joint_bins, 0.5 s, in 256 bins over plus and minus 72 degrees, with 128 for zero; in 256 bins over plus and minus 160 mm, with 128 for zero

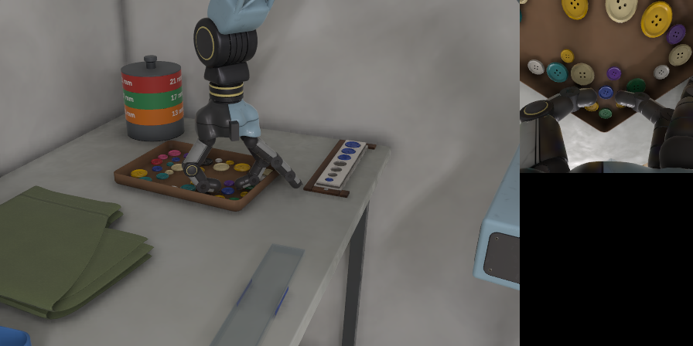R joints -28 37 -28 116 30 34 112, 642 49 13, 1 0 -100, -69 -72 0, 26, tips 0 -26 158, 30 123 159, 0 23 160, -30 124 157. Torso joints 436. Base. Camera 107 836 479, 46 -78 -42, -86 -51 0

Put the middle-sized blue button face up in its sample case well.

129 129 129 128 129 127 127 44 128 128 128 128 127 129 128 128 128 128 128 128 128 128 128 128
